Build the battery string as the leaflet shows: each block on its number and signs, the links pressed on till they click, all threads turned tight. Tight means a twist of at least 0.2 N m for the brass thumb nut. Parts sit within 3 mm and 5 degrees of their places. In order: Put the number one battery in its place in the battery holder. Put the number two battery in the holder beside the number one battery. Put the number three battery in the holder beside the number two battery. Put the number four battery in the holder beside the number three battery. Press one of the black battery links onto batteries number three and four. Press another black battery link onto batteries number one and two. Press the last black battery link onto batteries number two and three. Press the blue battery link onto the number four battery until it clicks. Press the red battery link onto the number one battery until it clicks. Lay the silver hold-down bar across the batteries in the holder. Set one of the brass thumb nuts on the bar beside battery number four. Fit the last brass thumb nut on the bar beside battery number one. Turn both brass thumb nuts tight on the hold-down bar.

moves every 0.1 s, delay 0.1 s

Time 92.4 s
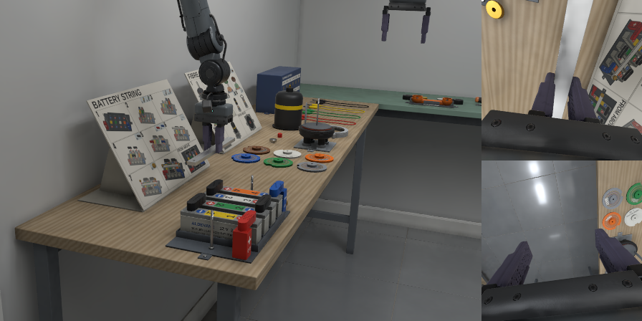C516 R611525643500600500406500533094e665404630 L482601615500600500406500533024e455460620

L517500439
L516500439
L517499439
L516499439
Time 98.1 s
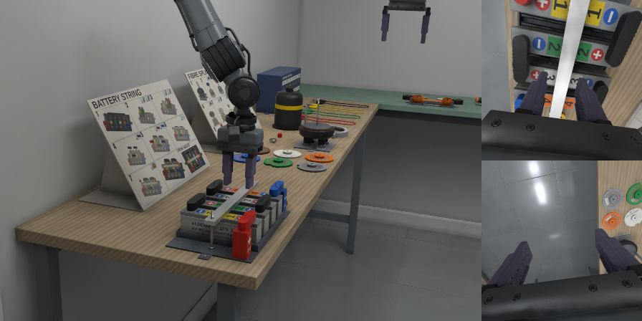C516 R611525643500600500406500533094e665404630 L502602551499600500406499533043e460482590

L533500544e502505519
L536501548
L536503548
L533509543
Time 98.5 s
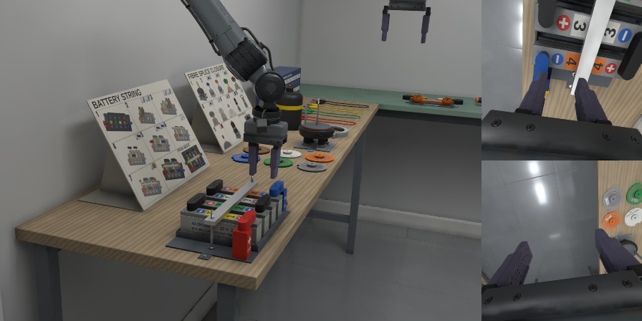C516 R611525643500600500406500533094e665404630 L517602570499600500406499533043e461484597

L529517537
L520525526
L511529515
L505524507
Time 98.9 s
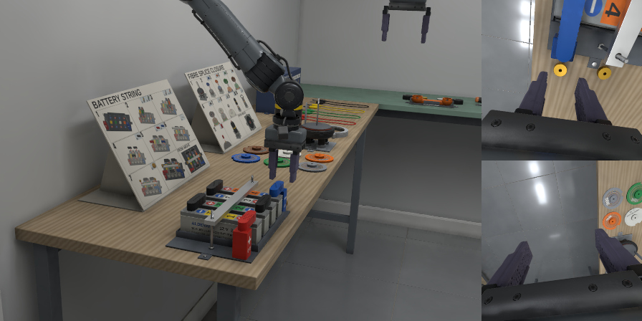C516 R611525643500600500406500533094e665404630 L529610584499600500406499533043e466491600

L501515502
L499507500
hold
hold
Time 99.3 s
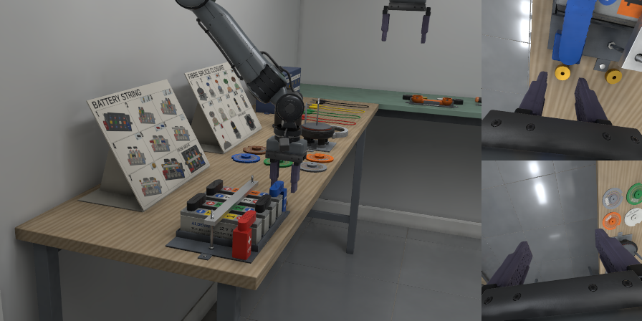C516 R611525643500600500406500533094e665404630 L529616585499600500406499533043e470495599

hold
L499504499
L499510499e504505502
L500517500
L500522500500500499460
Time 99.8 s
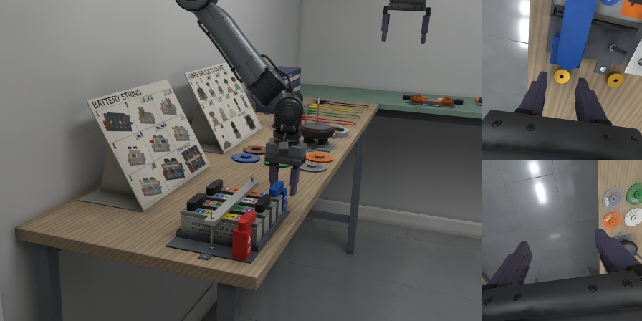C516 R611525643500600500406500533094e665404630 L529619585499600500406499533043e471496599

L500519499500500499460
L499513500500500500460
hold
L500501500500500500460
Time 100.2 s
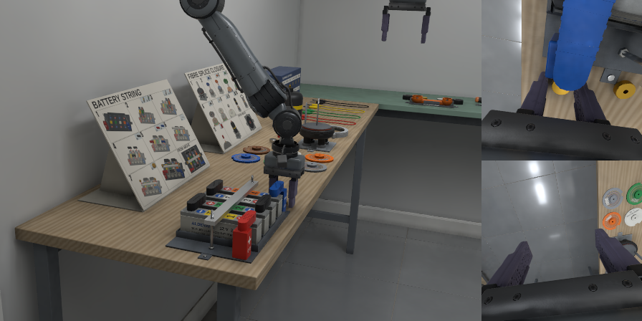C516 R611525643500600500406500533094e665404630 L529627585500600500406500533033e474500597

hold
hold
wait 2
L500494500
L500486500
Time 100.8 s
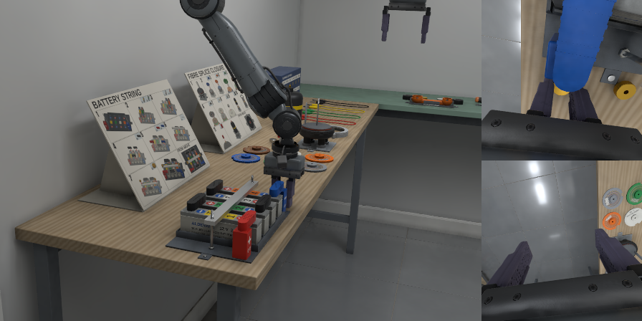C516 R611525643500600500406500533094e665404630 L529626585500600500406500533026e474500598

L499474500
L497463499
L487458494
L477459490
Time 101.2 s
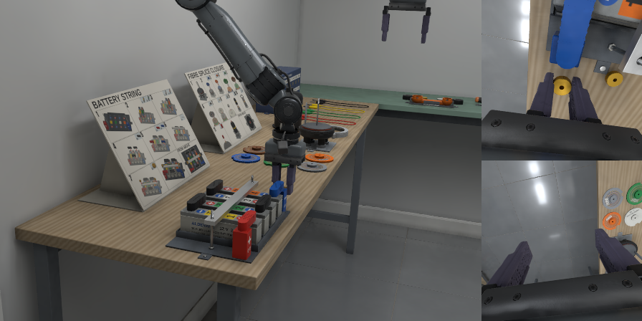C516 R611525643500600500406500533094e665404630 L528616584500600500406500533026e469494599

L466468484
L461480482
L467491485
L478498491
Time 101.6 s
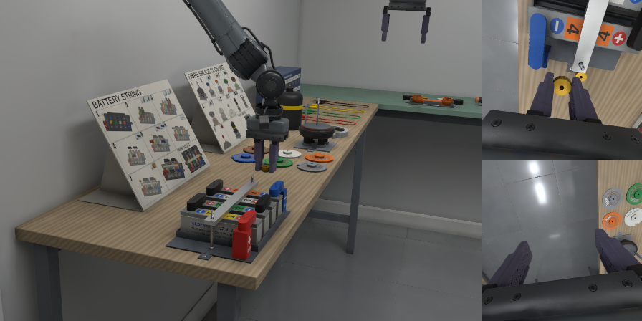C516 R611525643500600500406500533094e665404630 L515601579500600500406500533026e459480602

L490502495
L497504498e501502502
Le502503503
L500501501
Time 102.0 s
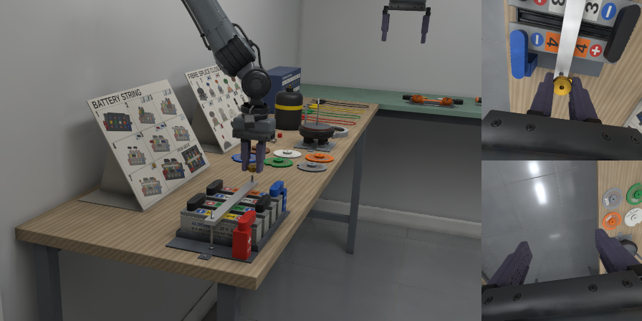C516 R611525643500600500406500533094e665404630 L509602576500600500406500533026e458478603

hold
hold
L500504499
L500508499
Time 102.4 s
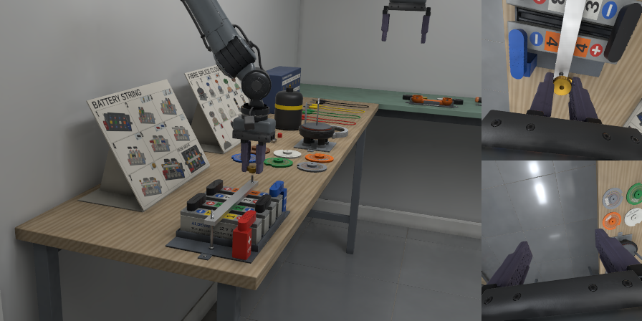C516 R611525643500600500406500533094e665404630 L509602576500600500406500533026e459478603

L501508500
L500508500
L500508500
L500507500
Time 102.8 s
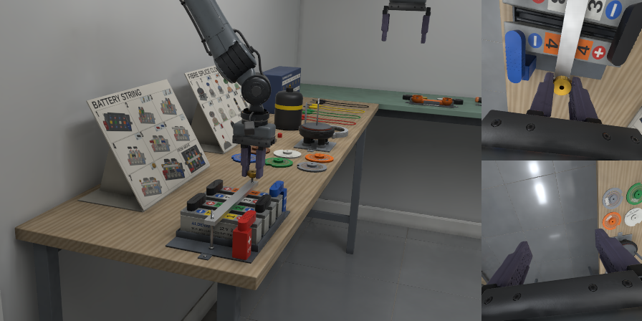C516 R611525643500600500406500533094e665404630 L509606576500600500406500533026e460480602

L500504500
hold
hold
L500501500500500500510
hold
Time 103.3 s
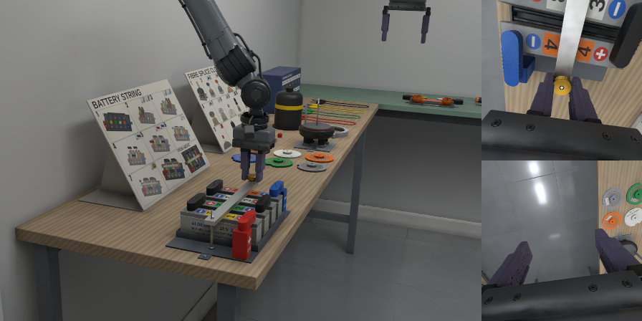C516 R611525643500600500406500533094e665404630 L509607576500600500406500533026e460481602

hold
hold
L500500500
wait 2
L500495500500500500506
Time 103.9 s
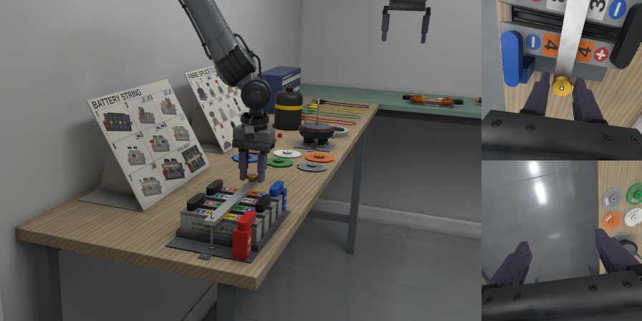C516 R611525643500600500406500533094e665404630 L509608576500600500406500533036e460482602

L500489500
L500486500
L500486501
L499491504
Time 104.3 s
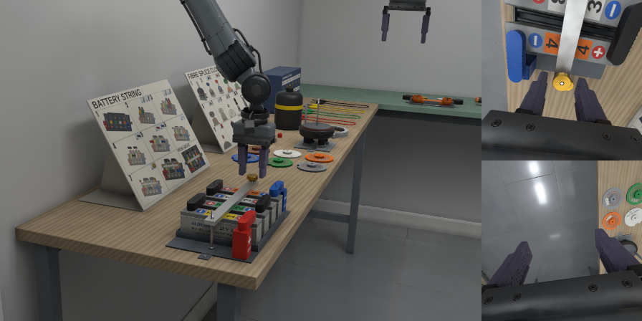C516 R611525643500600500406500533094e665404630 L509604576500600500406500533042e459479603

L498497509
L497501521
L496504529
L497511526
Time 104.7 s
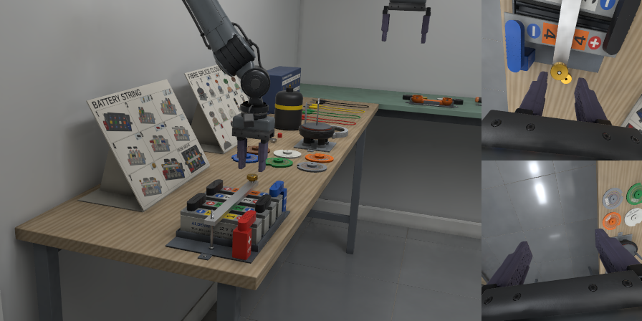C516 R611525643500600500406500533094e665404630 L508601581500600500406500533042e458476605

L498519518
L499526509
L500528503
L500522500
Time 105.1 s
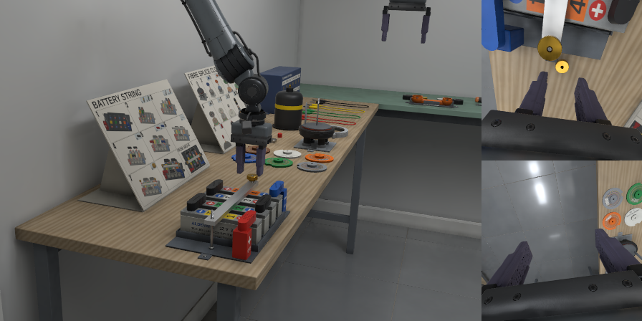C516 R611525643500600500406500533094e665404630 L507609590500600500406500533042e460479607

L500513500
L500506500
hold
hold
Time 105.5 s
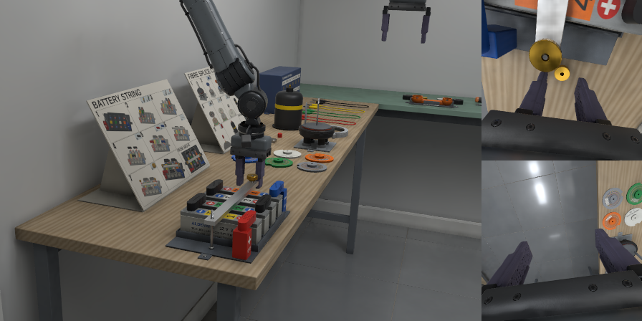C516 R611525643500600500406500533094e665404630 L507616590500600500406500533042e462484605

hold
L499504500
L499510500
L500517500
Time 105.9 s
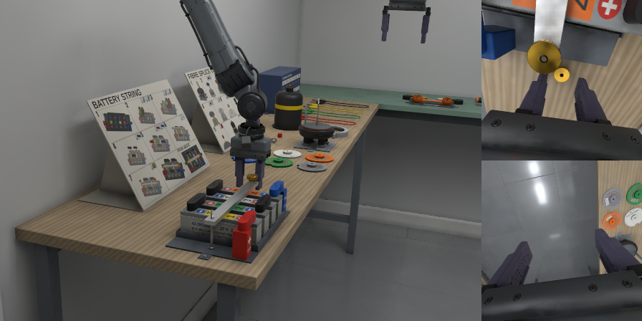C516 R611525643500600500406500533094e665404630 L507618590500600500406500533042e463485605

L500522500500500500460
L500519500500500500460
L500512501500500500460
L500505501
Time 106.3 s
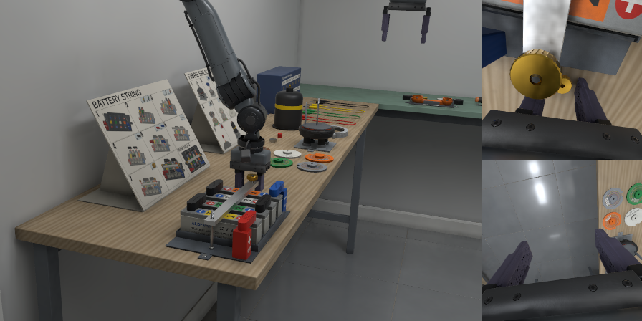C516 R611525643500600500406500533094e665404630 L507626590500600500406500533042e466490602

L500503501
L495503502501500502472
hold
hold
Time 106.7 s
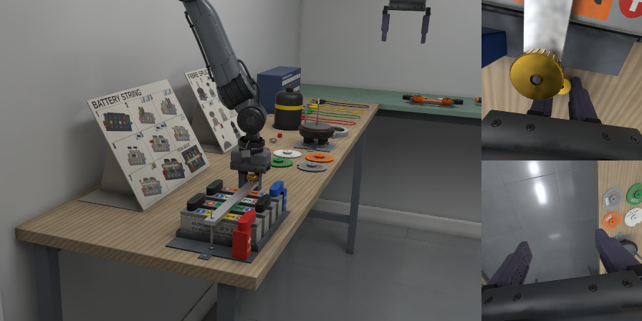C516 R611525643500600500406500533094e665404631 L508626590501600499406501533026e467491602

hold
L498497501e499498504
L498489501e494492506
L500474500e488482507
L499461499e483473510
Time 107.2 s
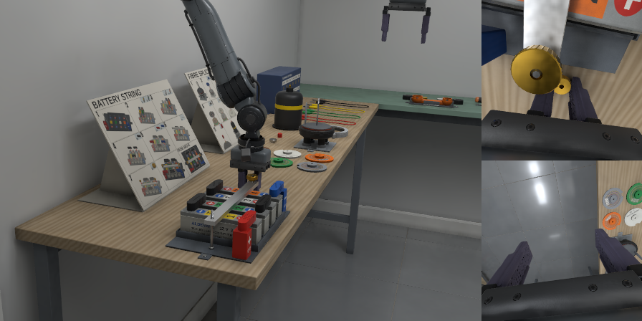C516 R611525643500600500406500533094e665404630 L507624590500600500406500533026e466490604

L500456498500499500500
L502457495500497500500
L506467484500490500500
L510479471500482500500
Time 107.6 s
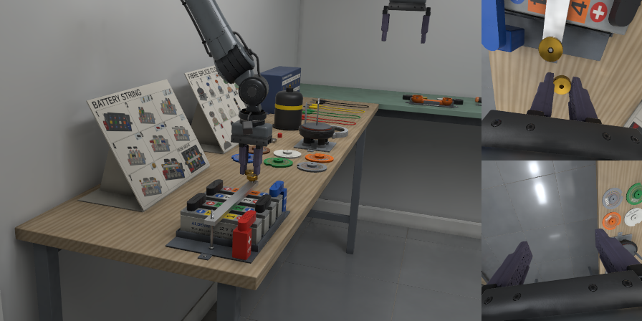C516 R611525643500600500406500533094e665404630 L507606589499600500405499531026e459477608

L516490456500474500500
L519497446500467500500
L520500441501464500500
L520500440501463500500
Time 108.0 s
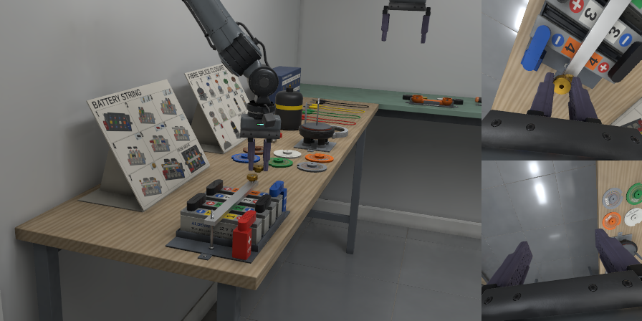C516 R611525643500600500406500533094e665404630 L513600571500600499400500493026e459480598

L521500440500463500500
L521500440500463500500e522513451
L520500441500464500500e524510452
L520500441500464500500e527505450
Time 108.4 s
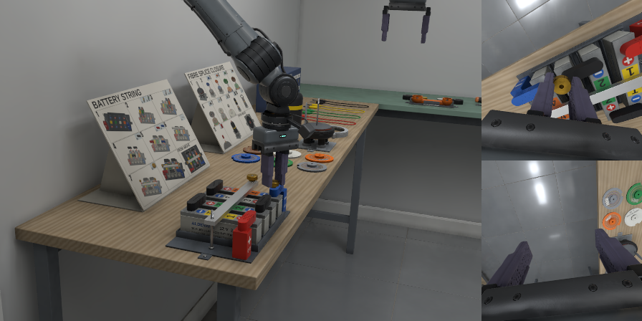C516 R611525643500600500406500533094e665404630 L521600543500600500421500439026e466487575

L520500441500464500500e530501449
L521499442500464500500e532497451
L519499445500466500500e533496456
L517500451500470500500e532495463
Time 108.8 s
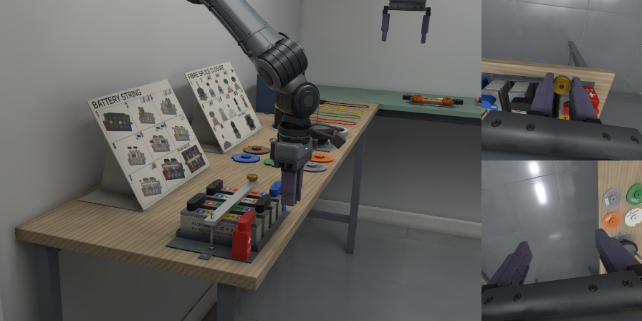C516 R611525643500600500406500533094e665404630 L529600517500600500466500406026e478488552

L512502466500478500500
L507504480500487500500
L502503491500494500500
L501501497
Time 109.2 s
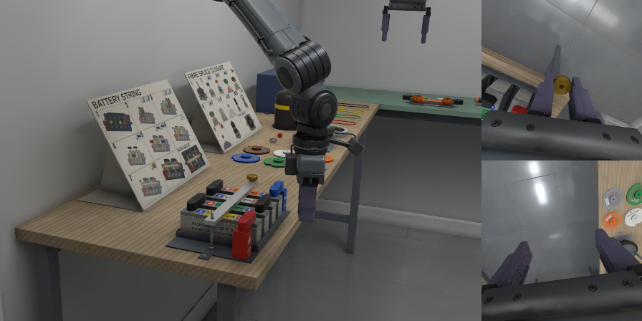C516 R611525643500600500406500533094e665404630 L534601500500600500500500400026e490486539

hold
hold
hold
hold
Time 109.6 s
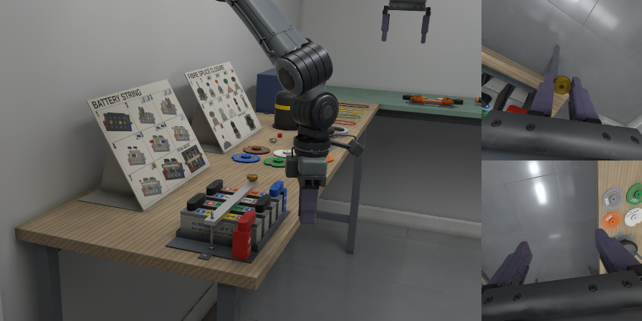C516 R611525643500600500406500533094e665404630 L534601500500600500501500400026e490486539

B500503500
B500513500
B500528500
B500541500
B500551500
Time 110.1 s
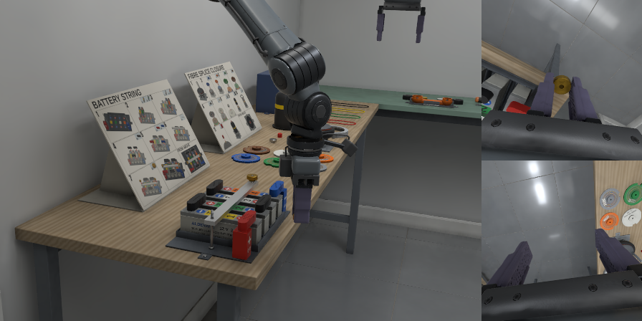C516 R606525644500600500406500533094e659404632 L529601501500600500501500400026e485486541

B500556500
B500558500
B500556499
B500550499
